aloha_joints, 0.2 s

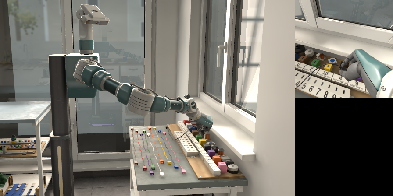R joints 67 45 -84 85 58 -32 64, 662 -96 941, 6 50 -86, 100 -5 4, 5, tips 13 32 124, 16 59 126, 6 45 63, -10 43 56, -22 42 51. Torso joints 767. Base. Camera 187 -1615 1434, 11 97 -20, 99 -11 1
[1.172, 0.782, -1.471, 1.490, 1.012, -0.553, 1.121, 0.05, 0.013, 0.032, 0.124, 0.016, 0.059, 0.126, 0.006, 0.045, 0.063, -0.010, 0.043, 0.056, -0.022, 0.042, 0.051, 0.767, 0.000, 0.000, 0.000]

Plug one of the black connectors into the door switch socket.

[1.130, 0.688, -1.475, 1.317, 1.106, -0.436, 1.027, 0.00, 0.016, 0.054, 0.117, 0.019, 0.038, 0.117, 0.006, 0.045, 0.063, -0.010, 0.043, 0.056, -0.021, 0.041, 0.051, 0.767, 0.000, 0.000, 0.000]
